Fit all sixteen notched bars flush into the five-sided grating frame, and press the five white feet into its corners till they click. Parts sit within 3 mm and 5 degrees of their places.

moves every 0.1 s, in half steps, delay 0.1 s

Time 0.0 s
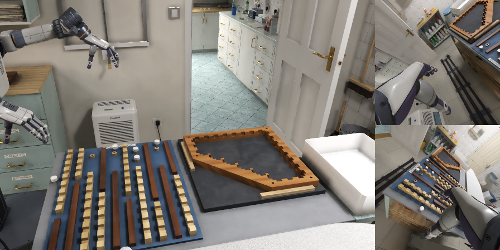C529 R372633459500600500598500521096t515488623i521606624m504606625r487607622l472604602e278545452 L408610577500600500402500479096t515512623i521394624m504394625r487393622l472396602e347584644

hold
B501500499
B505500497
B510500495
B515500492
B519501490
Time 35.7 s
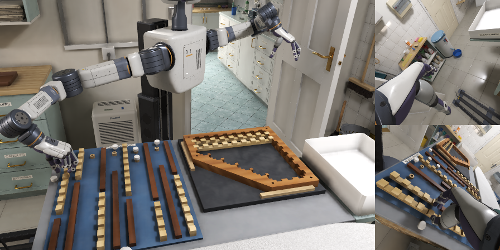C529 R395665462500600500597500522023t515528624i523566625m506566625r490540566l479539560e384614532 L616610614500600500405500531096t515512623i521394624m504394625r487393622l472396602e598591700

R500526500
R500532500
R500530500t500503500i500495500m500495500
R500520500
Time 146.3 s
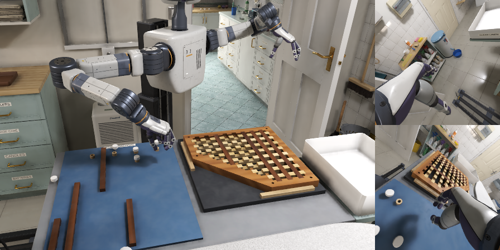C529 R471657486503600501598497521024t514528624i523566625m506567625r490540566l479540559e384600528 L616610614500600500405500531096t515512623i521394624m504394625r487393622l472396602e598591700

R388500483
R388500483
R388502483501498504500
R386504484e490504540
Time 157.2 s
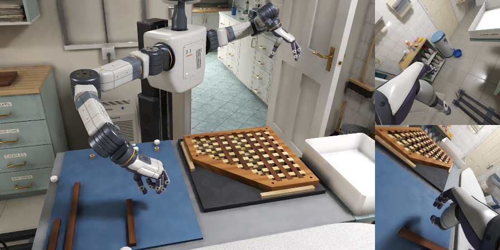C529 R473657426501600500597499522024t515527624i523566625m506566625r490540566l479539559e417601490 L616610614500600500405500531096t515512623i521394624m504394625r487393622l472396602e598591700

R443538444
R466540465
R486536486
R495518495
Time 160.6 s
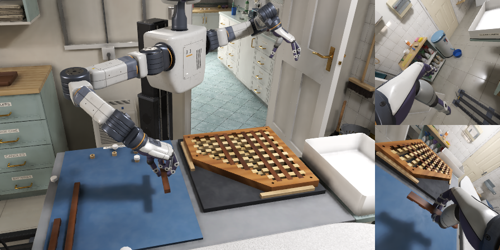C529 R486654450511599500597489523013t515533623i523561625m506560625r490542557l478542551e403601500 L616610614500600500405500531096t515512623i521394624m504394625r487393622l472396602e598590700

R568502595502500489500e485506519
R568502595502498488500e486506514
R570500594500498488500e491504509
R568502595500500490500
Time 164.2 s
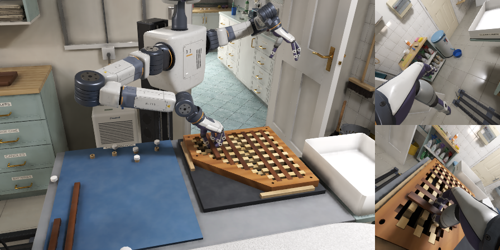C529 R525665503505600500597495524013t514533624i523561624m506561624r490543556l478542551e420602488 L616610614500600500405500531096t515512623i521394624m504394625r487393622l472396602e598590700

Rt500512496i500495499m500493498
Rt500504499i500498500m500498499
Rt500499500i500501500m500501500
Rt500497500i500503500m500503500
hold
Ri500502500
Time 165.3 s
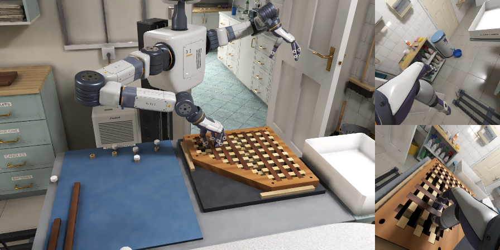C529 R525665503505600500597495524019t514530624i524563625m506564625r490543556l478542551e419601488 L616610614500600500405500531096t515512623i521394624m504394625r487393622l472396602e598590700

R476464479500520500500t500498500i500502500r500498504
R465472469500530500500m500501500r500497505l501498505
R456482463500536500500t501499501i500502501r500499506l500499504
R453490461500538500500t501499501m500501501l500499503e449502538
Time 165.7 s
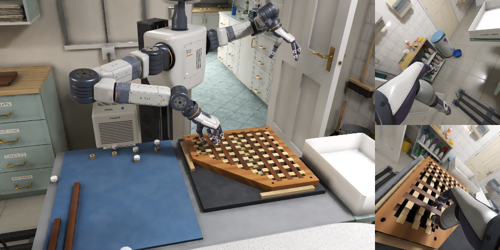C529 R520658499505600499600495508022t514528624i524565625m506565625r490541560l478540554e410600494 L616610614500600500405500531096t515512623i521394624m504394625r487393622l472396602e598590700

R453496461502540500500r500501503l500500502e452506542 Le502502498
R453498461502540500500r500500502
R453498457500540500500r500500502l501500502
R451502459500540502500
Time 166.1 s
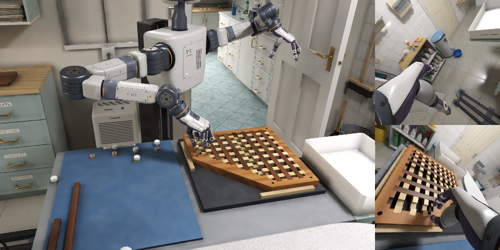C529 R510657490505600498598495480024t515527625i524566626m507566626r490541564l478540557e401601503 L616610614500600500405500531096t515512623i521394624m504394625r487393622l472396602e598590700

R451500459500540502500r500499501l500500502
R453498461500540502500r500499501
R453500461500540500500l500500501
R453500461500540500500e477506532
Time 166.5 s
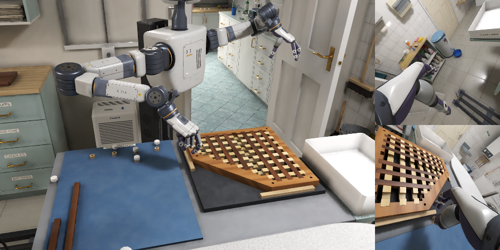C529 R500657482503600498588496453024t515527625i524566626m507566626r490540566l478539559e395600510 L616610614500600500405500531096t515512623i521394624m504394625r487393622l472396602e598591700

R451500461500540500500e480508529
R451500461500540502500e482506525
R452500463500538502500e487506522
R454500463500540500500
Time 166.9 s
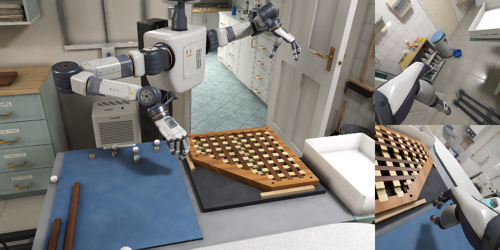C529 R491657475503600497574496433024t515527625i524566626m507566626r490540566l478539559e392601514 L616610614500600500405500531096t515512623i521394624m504394625r487393622l472396602e598591700

R454500463500540500500
R452502465502540500500
R452500465502540502500
R452500463500540502500
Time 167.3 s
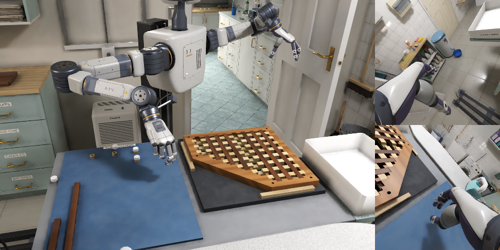C529 R482657467502600497552497415024t515527625i524566626m507566626r490540566l478539559e389602518 L616610614500600500405500531096t515512623i521394624m504394625r487393622l472396602e598591700

R452500463500540500500
R450500463500540500500e497506507
R452500465500538500500e499510504
R452500467500538500500
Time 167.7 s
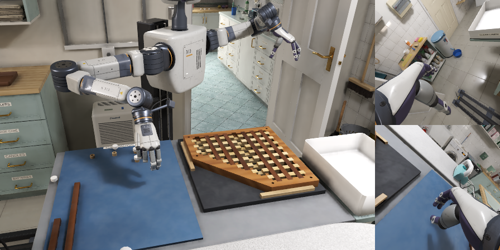C529 R470657459501600497523497403024t515527625i524566626m507566626r490540566l478539559e388603520 L616610614500600500405500531096t515512623i521394624m504394625r487393622l472396602e598591700

R452500465500540500500
R452500467500540502500
R452500467500540502500
R452500467500540500500
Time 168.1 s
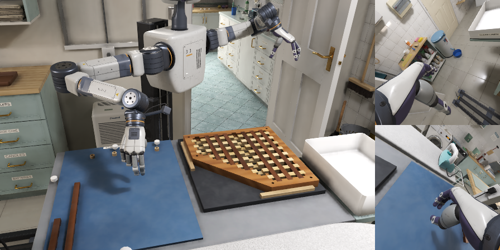C529 R462657453501600497498498400024t515527625i524566626m507566626r490540566l478539559e389603520 L616610614500600500405500531096t515512623i521394624m504394625r487393622l472396602e598590700

R452500467500540500500
R450500467502540500500e506504489
R451500469502540500500e510508486
R453500469500540500500
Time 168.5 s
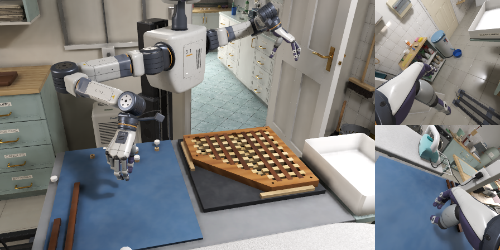C529 R450657445500600498467499406024t515527625i524566626m507566626r490540566l478539559e390604517 L616610614500600500405500531096t515512623i521394624m504394625r487393622l472396602e598591700

R453500469500538500500
R451500469500540500500
R451500469500540500500
R453500471500540500500
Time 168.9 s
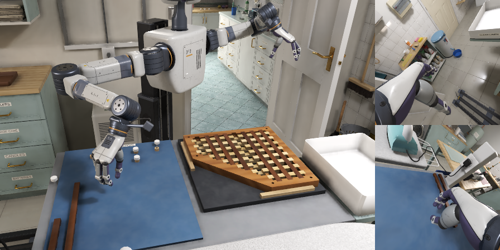C529 R440657439500600499442499419024t515527625i524566626m507566626r490540566l478539559e392603514 L616610614500600500405500531096t515512623i521394624m504394625r487393622l472396602e598591700

R451500469502540500500
R451500471502540502500
R451500471500540502500
R451502471500540500500e517508479
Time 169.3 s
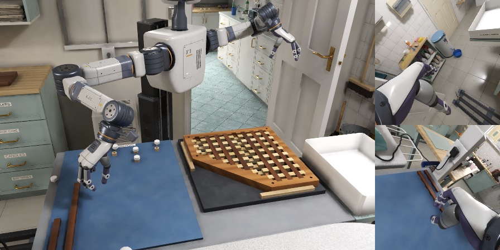C529 R432657434500600500424500436024t515527625i524566626m507566626r490540566l478539559e394603511 L616610614500600500405500531096t515512623i521394624m504394625r487393622l472396602e598591700

R451506471500540500500
R451512471500538500500
R453520473500538502500
R458528476500534500500
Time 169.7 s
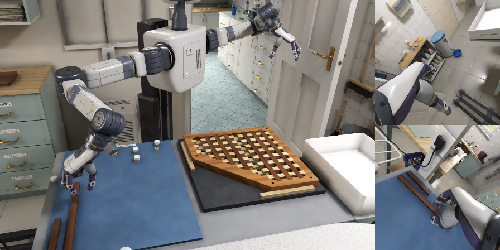C529 R422658428500600500409500459024t515527625i524566626m507566626r490540566l478539559e397604507 L616610614500600500405500531096t515512623i521394624m504394625r487393622l472396602e598590700

R471534482500524500500
R482536489500514500500
R491524495
R498510498500502500500
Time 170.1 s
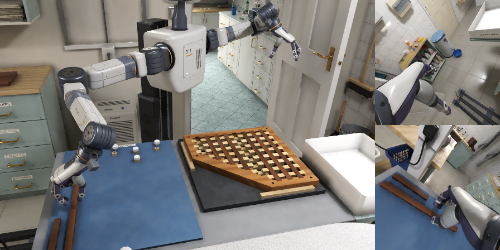C529 R415665424500600500403500477024t515527625i524566626m507566626r490540566l478539559e401603503 L616610614500600500405500531096t515512623i521394624m504394625r487393622l472396602e598591700

hold
hold
hold
R499514504
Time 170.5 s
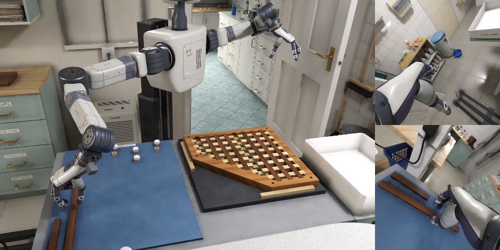C529 R415666424500600500403500478024t515527625i524566626m507566626r490540566l478539559e402603502 L616610614500600500405500531096t515512623i521394624m504394625r487393622l472396602e598590700

R497528507
R499536504
R500532500t500506500i500494500m500494500
R500522500
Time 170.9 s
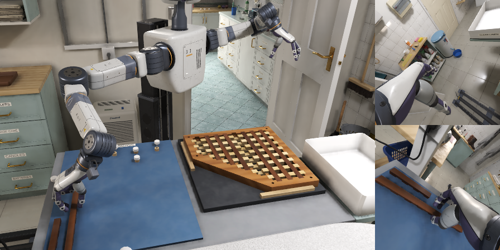C529 R415672425500600500403500478022t515528625i524565626m507565626r490540566l478539559e402603502 L616610614500600500405500531096t515512623i521394624m504394625r487393622l472396602e598590700

R500510500t500506500m500494500
Rt500505499i500497499m500498499
Rt501512496i499494498m499495497r500500498l501500498
Rt501515494i499492497m499493496r500500497
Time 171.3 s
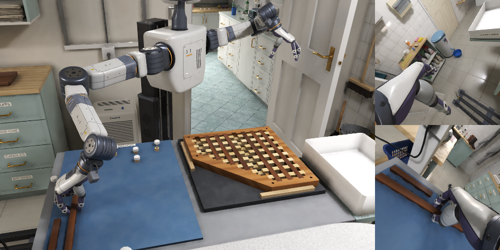C529 R415674425500600500403500478015t515532625i524561626m506562626r490540566l479539559e402603502 L616610614500600500405500531096t515512623i521394624m504394625r487393622l472396602e598590700

Rt501513496i499494498m499494497l501500497
Rt501515495i498491497m500492497r500500497
R500488500t502519494i498490497m500491497r500500497l500500498
R500468500t502520493i498489496m500490496r500500497l500500498
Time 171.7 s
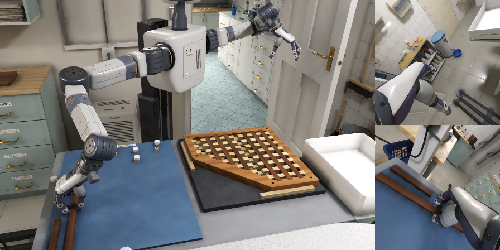C529 R415673425500600500403500478013t515533624i524561625m506561625r490540562l479539556e402603502 L616610614500600500405500531096t515512623i521394624m504394625r487393622l472396602e598590700

R507444503498496502500r500500497l500500498
R518420509498488502500t502518494i499490497m499491496r500500497l500501498e481506521
R535422519498478502500i499491497l500501498
R553442526498468502500t502517495m499492497r500501498l500501498
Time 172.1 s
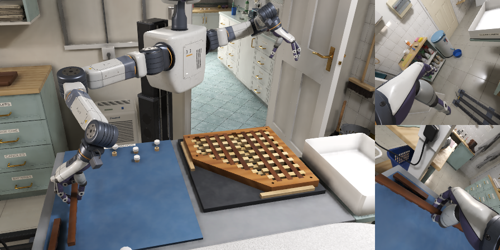C529 R418659426499600499405499470013t515533624i524560625m506561625r490540559l479540553e399603505 L616610614500600500405500531096t515512623i521394624m504394625r487393622l472396602e598591700

R565464528496460503500t502516495l500501498
R565482528496460503500i498492497m500493497r500501499
R566492530496460503500t502515495r499501499l500501499
R566498530498458502500t502514496i499493498
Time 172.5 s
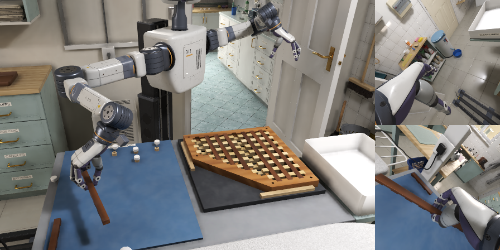C529 R430654431498600497415496448013t515533624i524560625m506561625r490541557l478541551e396603508 L616610614500600500405500531096t515512623i521394624m504394625r487393622l472396602e598591700

R566500530498458502500i499493498m500494498r499501499
R566500530496460501500r500501499e492504511
R566500530496460501500t501514496r500502499e493506509
R566500530496460501500
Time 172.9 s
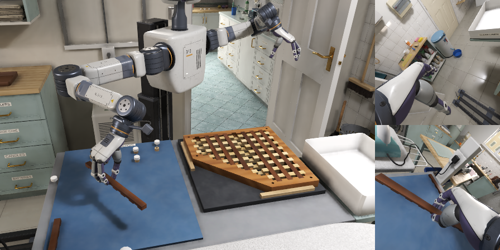C529 R445654438498600493436493423013t515533624i524561626m507561626r490542556l478542551e394603511 L616610614500600500405500531096t515512623i521394624m504394625r487393622l472396602e598591700

R566500530496460503500t501512497
R566500530498458500500t501511497i499493498m499494498
R566500530498458500500i499494498m499495498
R564500530496460501500t501511497
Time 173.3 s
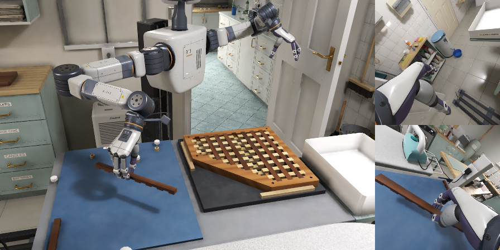C529 R458654444499600490461491408014t515532625i524560626m506561626r490543556l478542551e394603511 L616610614500600500405500531096t515512623i521394624m504394625r487393622l472396602e598591700

R566500530496460501500t501510497i499495498m500496498
R566500530496460499500e504504497
R566500530496460499500e500506498
R563500528496460499500t501511497i499494499m500495498
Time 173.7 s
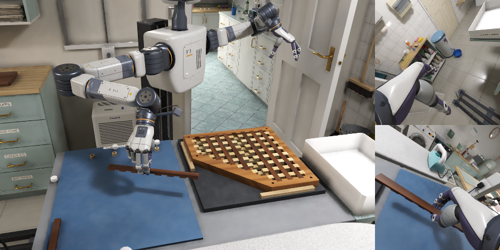C529 R470654450501599488485488402014t515532624i524561625m506561625r490543556l478542551e395602510 L616610614500600500405500531096t515512623i521394624m504394625r487393622l472396602e598591700

R563500528496458499500t501514496i499493498m500494498
R564500530496460499500
R566498530496458499500
R566498530496460499500t502512496
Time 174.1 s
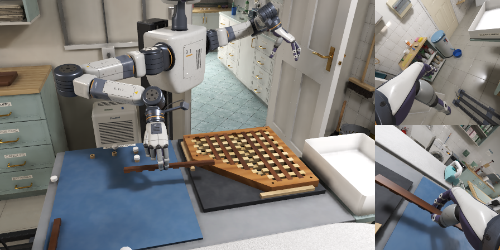C529 R485654457506599485517484403014t515532624i524560625m507561626r490543556l478542551e396602508 L616610614500600500405500531096t515512623i521394624m504394625r487393622l472396602e598591700

R563500528496460499500i499494498
R564500530498458498500t502511497m499495498
R564500530498458498500
R566500530496460499500t501512497m499494498
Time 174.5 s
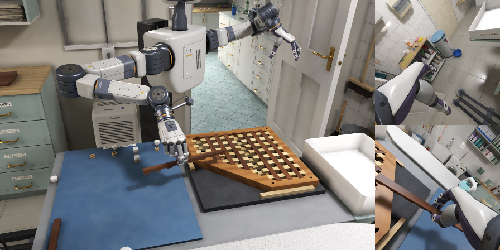C529 R498654463511598485544482412014t515532624i524560625m506561626r490543556l478542551e399601504 L616610614500600500405500531096t515512623i521394624m504394625r487393622l472396602e598591700

R565500528495460497500
R563500528495460497500
R563500528497460496500
R563500528498458498500
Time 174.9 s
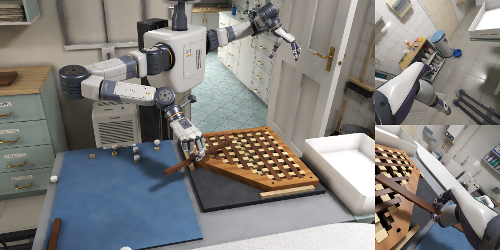C529 R510654468516598486564479426014t515532625i524560625m506561626r490543556l478542551e403601501 L616610614500600500405500531096t515512623i521394624m504394625r487393622l472396602e598591700

R563500528496460499500t501511497i499495498m500496498
R565500528495460497500t501510497
R565500528497460496500i499495499
R563500528497458496500t501511497
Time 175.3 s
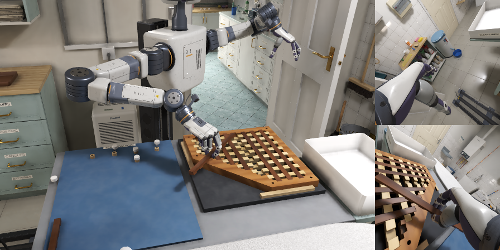C529 R525654475521597489584476451014t515532624i524561625m506561625r490543556l478542551e412601493 L616610614500600500405500531096t515512623i521394624m504394625r487393622l472396602e598591700

R563500528495458497500t502513496i499493498m500494497
R563498528495460497500m500494498
R565498528497460496500t501512497i499494498m500495498
R563500528497460496500t501511497
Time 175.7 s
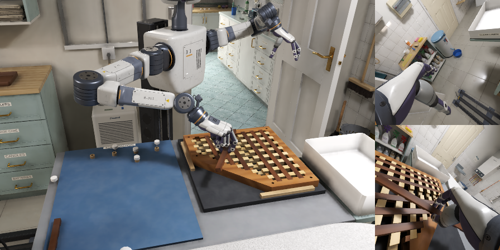C529 R537654480525596493593474475014t515532624i524560626m507561625r490543556l478542551e419601489 L616610614500600500405500531096t515512623i521394624m504394625r487393622l472396602e598591700

R565502528497460496500e558496470 Le500500498
R563504526495460497500e562492470
R563506524495460497500
R559516527498462498500t501510497i499495498m499496498
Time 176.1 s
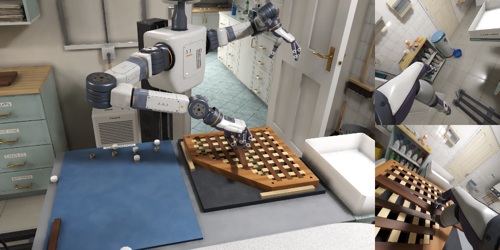C529 R550655486529596499596472503014t515532625i524560626m507561625r490543556l478542551e431601483 L616610614500600500405500531096t515512623i521394624m504394625r487393622l472396602e598591700

R548524523498470498500
R533530515498478498500
R515528506498488498500t502512496i499494498m500495498
R507514503t502515496i498492498m500494498
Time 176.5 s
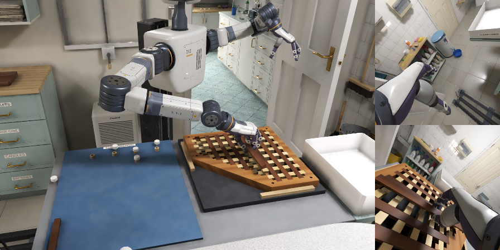C529 R559661490529596503593471522014t515532624i524561625m506561625r490543556l478542551e443603479 L616610614500600500405500531096t515512623i521394624m504394625r487393622l472396602e598591700

Rt502516495m500493497
R500500500t502517495i498491497m499492497
Rt502516495i499491497m499493497
R498500498502500500500t502514496
